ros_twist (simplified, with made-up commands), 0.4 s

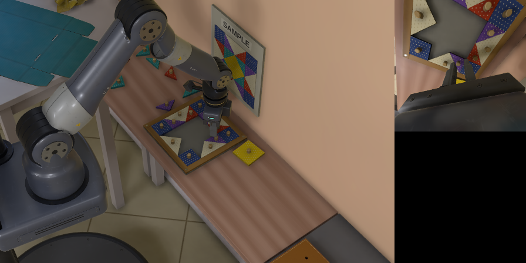R 536 41 51, -1 -1 -100, 62 79 -1, 20. Base. Camera -40 -1082 1496, 28 59 -76, 90 -43 -1

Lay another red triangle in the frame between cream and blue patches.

twist: {linear: {x: -0.001, y: 0.183, z: 0.022}, angular: {x: 0.00, y: -0.01, z: 0.51}}
gripper: {position: 0.024}
cmd_vel: {linear: {x: 0.000, y: 0.000}, angular: {z: 0.000}}
